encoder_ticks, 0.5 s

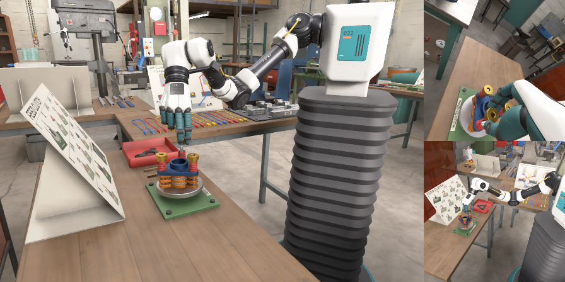R joints 33 34 92 50 -90 -22, 546 -380 151, 0 0 -100, 88 47 0, 20, tips 15 29 124, 24 64 125, 7 64 126, -10 43 55, -22 42 51. Torso joints 396. Base. Camera 1135 -44 373, -87 -38 -33, -40 92 1
2423,2438,3097,2622,1020,1796,20,15,29,124,24,64,125,7,64,126,-10,43,55,-22,42,51,396,0,0,2048

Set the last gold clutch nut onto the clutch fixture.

2413,2460,3085,2656,1034,1771,5,17,50,118,23,54,122,6,54,122,-10,44,55,-22,42,51,397,0,0,2048
